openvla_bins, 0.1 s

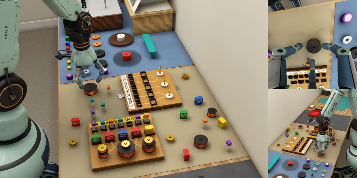R -179 -36 1246, 4 78 62, 46 -57 68, 62, tips 0 -39 147, 34 20 147, -33 19 147. Base. Camera 809, -5 -78 -63

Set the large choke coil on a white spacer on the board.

128 129 129 128 128 128 112 128 128 128 128 128 128 128 128 128 128 128 128
